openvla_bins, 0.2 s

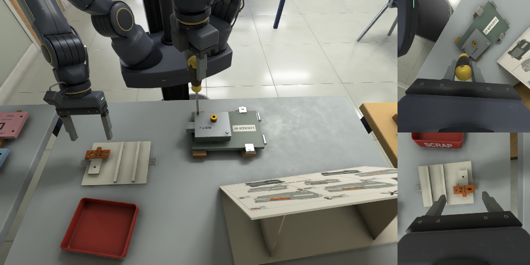R -299 8 614, 3 86 51, -100 3 0, 88. L -7 -152 538, 4 56 83, 58 66 -48, 33. Base. Camera 582, -2 -58 -82

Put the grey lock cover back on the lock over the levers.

128 128 128 128 128 128 204 128 127 128 130 179 200 55 128 128 128
